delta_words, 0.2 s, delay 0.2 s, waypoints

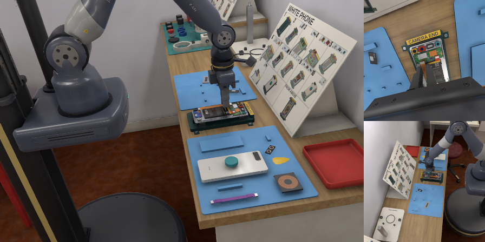R 76 543 946, 0 100 0, 11 0 -99, 11. Base. Camera 593, -6 53 84, 99 12 0

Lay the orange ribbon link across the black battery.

R down 1 ccw 1 close 3
